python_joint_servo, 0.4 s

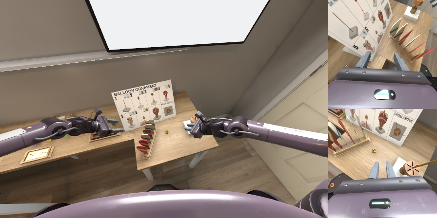R joints 69 73 -103 119 -19 -15 -114, 471 -166 159, 49 47 -73, 76 -64 10, 20. L joints 92 79 -124 109 -18 13 -116, 491 247 177, 41 -59 -69, -82 -57 0, 68. Torso joints 792. Base. Camera 132 -3 739, 65 -3 -76, -5 -100 0
right.servo_j([1.201, 1.268, -1.789, 2.084, -0.329, -0.256, -1.993])
right.gripper.move(0.020)
left.servo_j([1.612, 1.376, -2.164, 1.895, -0.323, 0.227, -2.032])
left.gripper.move(0.068)
torso.move(0.792)
base.move(0.000, 0.000, 0.000)

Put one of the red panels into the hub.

right.servo_j([1.382, 0.756, -1.701, 2.011, -0.962, -0.412, -1.546])
left.servo_j([1.612, 1.379, -2.164, 1.897, -0.322, 0.227, -2.034])
